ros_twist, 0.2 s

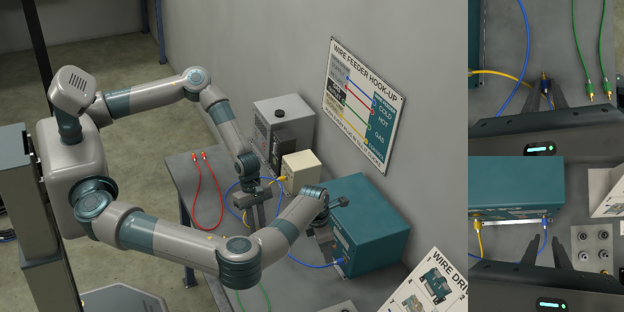R 705 -412 120, 26 -5 -96, -20 -98 0, 32. L 584 -173 23, 4 -34 -94, -99 -13 0, 26. Base. Camera 51 -1278 1364, 29 72 -63, 93 -37 0

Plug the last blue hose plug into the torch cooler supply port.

right_twist: {linear: {x: -0.168, y: -0.001, z: 0.013}, angular: {x: 0.16, y: 0.43, z: -0.95}}
right_gripper: {position: 0.032}
left_twist: {linear: {x: 0.004, y: 0.000, z: -0.013}, angular: {x: 0.00, y: 0.00, z: 0.00}}
left_gripper: {position: 0.026}
cmd_vel: {linear: {x: 0.000, y: 0.000}, angular: {z: 0.00}}
